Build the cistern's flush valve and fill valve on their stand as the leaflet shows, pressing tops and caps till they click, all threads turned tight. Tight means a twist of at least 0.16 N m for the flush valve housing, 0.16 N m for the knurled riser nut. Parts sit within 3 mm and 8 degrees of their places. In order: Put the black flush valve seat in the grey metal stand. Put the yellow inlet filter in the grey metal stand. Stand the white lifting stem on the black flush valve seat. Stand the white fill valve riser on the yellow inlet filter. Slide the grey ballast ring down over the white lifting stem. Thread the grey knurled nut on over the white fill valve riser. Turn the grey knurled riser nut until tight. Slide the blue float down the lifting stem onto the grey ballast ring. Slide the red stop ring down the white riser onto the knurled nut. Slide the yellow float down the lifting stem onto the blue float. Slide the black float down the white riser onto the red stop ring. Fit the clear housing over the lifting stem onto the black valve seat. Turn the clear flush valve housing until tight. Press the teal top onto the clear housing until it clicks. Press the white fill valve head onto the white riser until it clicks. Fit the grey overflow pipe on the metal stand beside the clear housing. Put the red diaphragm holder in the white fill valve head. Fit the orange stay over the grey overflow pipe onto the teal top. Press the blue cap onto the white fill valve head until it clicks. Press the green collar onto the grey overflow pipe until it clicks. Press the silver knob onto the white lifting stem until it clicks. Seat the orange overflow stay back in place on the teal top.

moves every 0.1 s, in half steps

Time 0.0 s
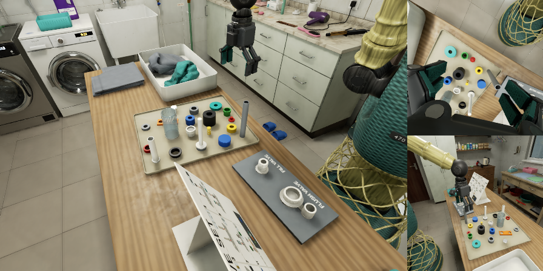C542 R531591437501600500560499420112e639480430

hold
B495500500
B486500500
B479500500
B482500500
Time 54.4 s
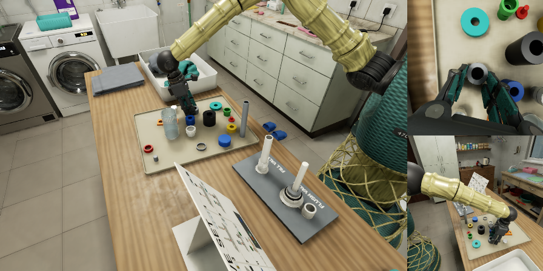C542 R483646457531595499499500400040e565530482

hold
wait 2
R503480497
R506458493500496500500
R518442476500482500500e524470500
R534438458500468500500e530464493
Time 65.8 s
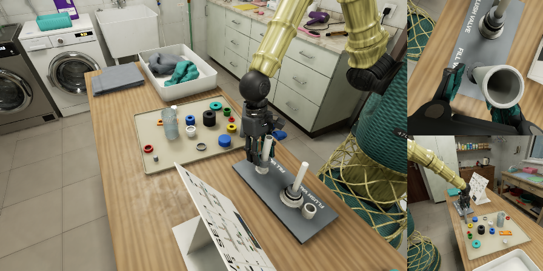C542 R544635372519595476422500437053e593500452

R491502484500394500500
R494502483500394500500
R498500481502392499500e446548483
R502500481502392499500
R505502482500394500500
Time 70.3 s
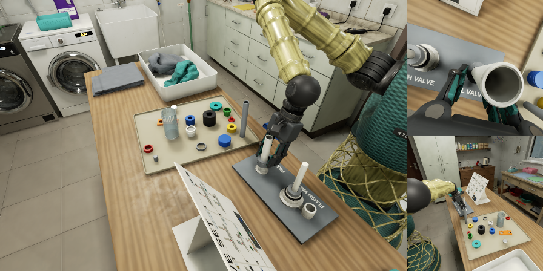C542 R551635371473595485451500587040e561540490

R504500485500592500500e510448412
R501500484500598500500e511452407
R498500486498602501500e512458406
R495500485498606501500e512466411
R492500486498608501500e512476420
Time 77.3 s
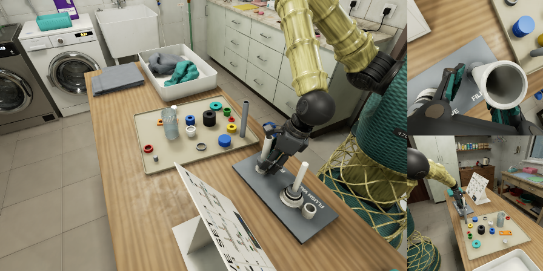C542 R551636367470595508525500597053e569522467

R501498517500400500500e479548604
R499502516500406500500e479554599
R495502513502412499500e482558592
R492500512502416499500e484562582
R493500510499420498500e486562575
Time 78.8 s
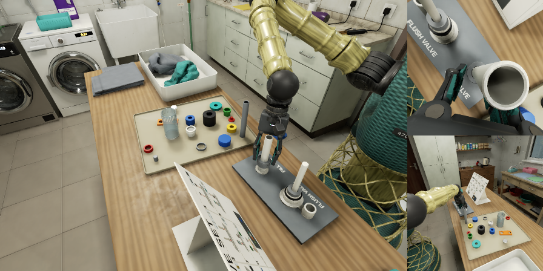C542 R548636373488595472408500539041e561548504

R502498499500500500490
R502500499500508500490
R505500498500528500490
R508500494500550500500
R509500491500566500500e510450454
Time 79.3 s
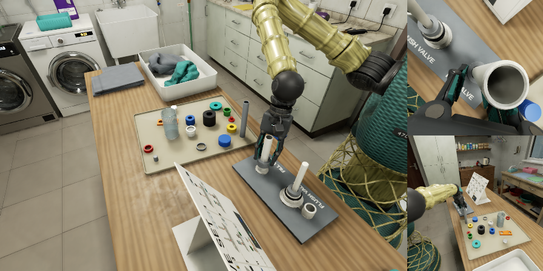C542 R549636372482595475418500558041e563543500

R508498490500574500500e510446440
R508498488500580500500e513440426
R505498487500584500500e517440416
R504498485500588500500e519444410
R501498484500596500500e520448403
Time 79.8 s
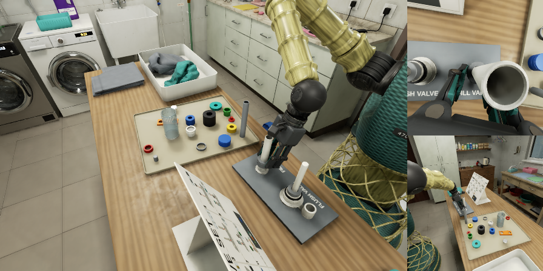C542 R551636369470595495483500599041e567527479

R500498485498602501500e519454401
R495498485499604503500e519462406
R494498487499602503500e518472413
R491498489499602503500e515480423
R490500492501604502500e513488432
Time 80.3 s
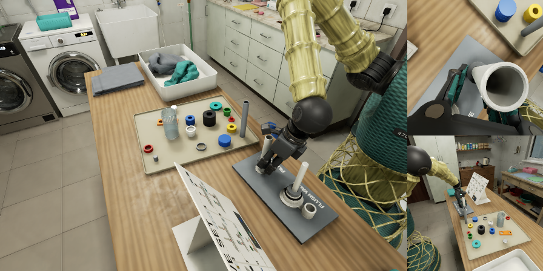C542 R550636365480596522573499568041e571519455

R487500495501604502500e510494445
R486500498501604502500e508496459
R487498501501604502500e505496472
R487498506501604502500e504496485
R488498508501604502500e505496496
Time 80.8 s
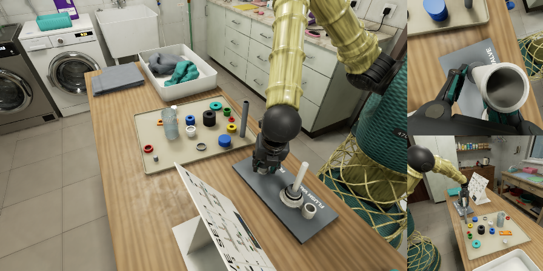C542 R545636364509595529597499474041e572518445

R490498511501602502500e506494504
R493498514501602502500e508488514
R496498515501604502500e514482520
R497498517502604499500e520478524
R501498517502602499500e527474525
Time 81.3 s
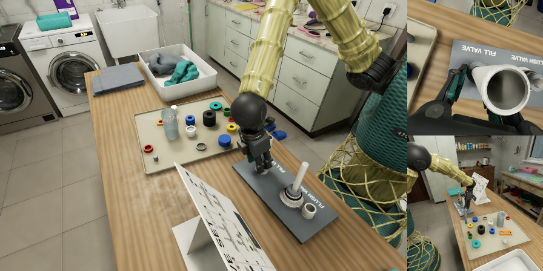C542 R542636367529595508530499405041e575515450

R504498518502602499500e536466525
R507498516502602499500e542460520
R509498516502602499500
R513498514500602500500
R515498513500604500500
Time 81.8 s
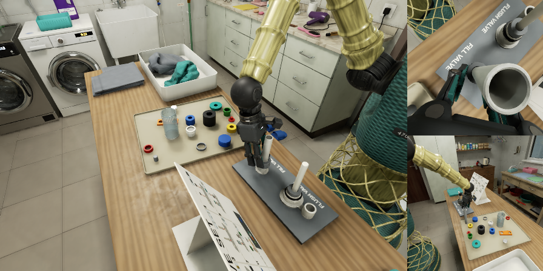C542 R543636371525595482444499417041e587504454

R517498508502602499500
R518498505501602497500e582450454
R519498502499602498500e587454441
R517496499499602498500e595458415
R515496495501600497500e601468395
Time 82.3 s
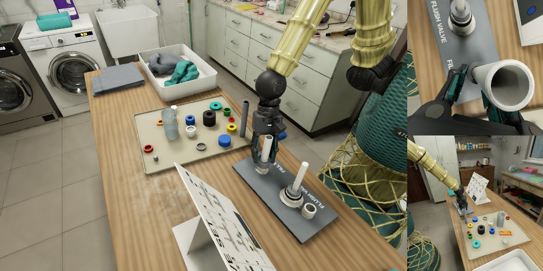C542 R547637373496595469401500512041e611490440

R515496493501594497500e602480386
R511496491499584498500e597492385
R509496491499568498500e582502399
R505496491500552500500
R505496496498538501500
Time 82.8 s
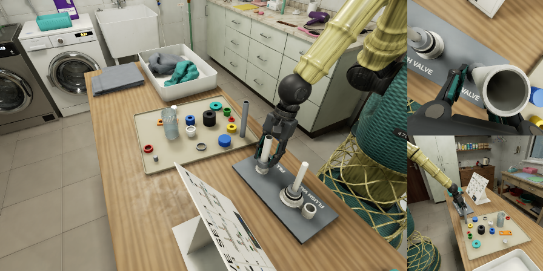C542 R550637372478595480434501575040e634489411

R505498498499526503500
hold
R502498499500508500500
hold
hold
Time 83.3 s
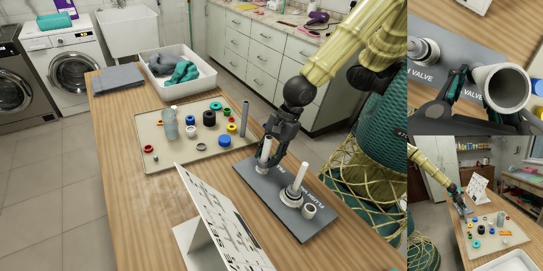C542 R550637371475595482442500581040e639490406

R502498499500504500513
hold
hold
hold
R500496500
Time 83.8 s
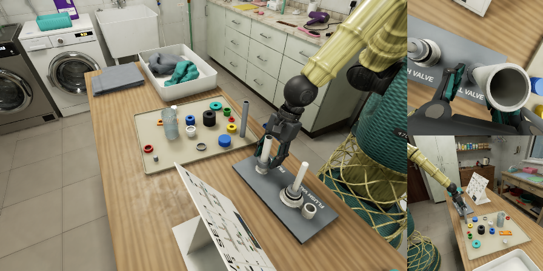C542 R550636371475595483443500582053e640490405

R500478500
R501456502
R503434501
R502418499
R500406500e563484518
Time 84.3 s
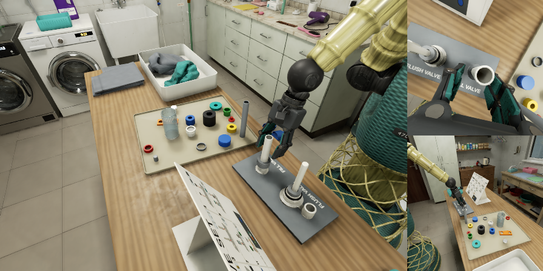C542 R550622371475595482443500582053e652488405

R495402504499498498500e542478545
R483406516501488497500e517478556
R468420532503476497500e498486543
R449442547506460495500
R435466560508448494500
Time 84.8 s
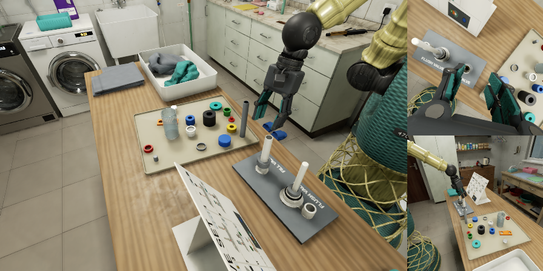C542 R546600376479596481432500574053e654483419

R427490572507446492500
R426506573508446494500
R429516567509444496500
R431524566510444498500e398520575
R430532569509446500500e404526570
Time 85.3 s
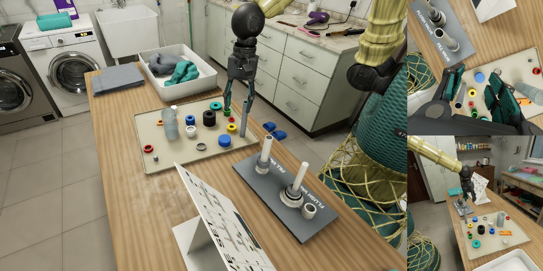C542 R524601397496598482403501523053e625484442

R432536568509448500500e411530560
R437538564511450500500e418534551
R436540562510450502500
R437544564510450502500
R437546564510450502500
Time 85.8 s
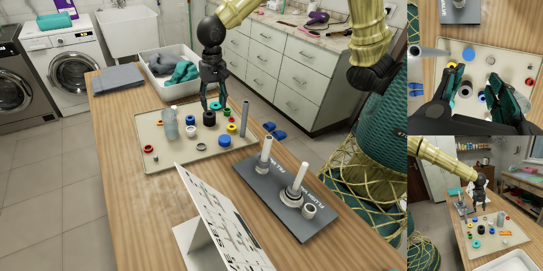C542 R506612416503599490404500474053e602494457

R439550559509452505500
R439552559507452506500e439544541
R441556558507454506500e440546543
R445558553507458506500e446544536
R455552540505466506500e459538525
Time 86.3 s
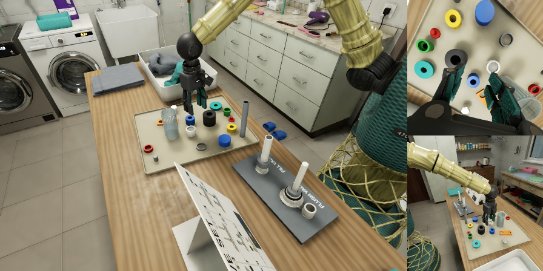C542 R489628433503600497425500434053e584507469

R469544527504474505500e468530517
R483534516504484505500e477522508
R491526509502492504500e486512504
R497514503
hold
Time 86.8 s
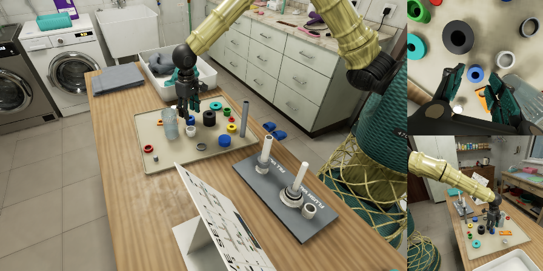C542 R483637438500600500435500424053e578513472

hold
hold
R501510497
R503522497
R501524497
